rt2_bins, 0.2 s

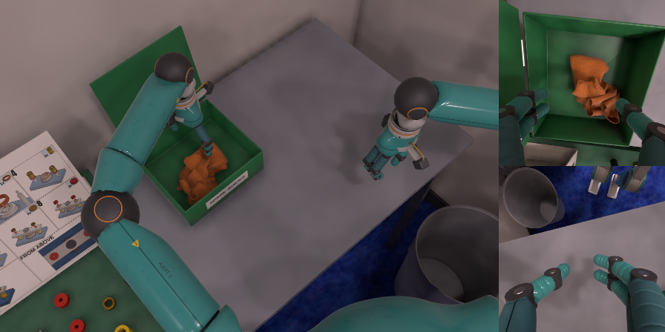R 453 -132 151, 0 2 -100, -32 95 2, 30, tips 0 -24 146, 12 23 147, -12 23 147. L 623 277 138, 2 2 -100, -82 -56 -3, 90, tips 0 54 146, 12 -53 147, -12 -53 147. Base. Camera 4 190 1042, 49 -3 -87, -17 -98 -6

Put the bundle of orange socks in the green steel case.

0 128 128 128 128 128 128 194 128 128 128 128 128 128 128 128 128 126 121 109 128 128 141 73 128 128 128 128 128 128 128 128 128 128 128 128
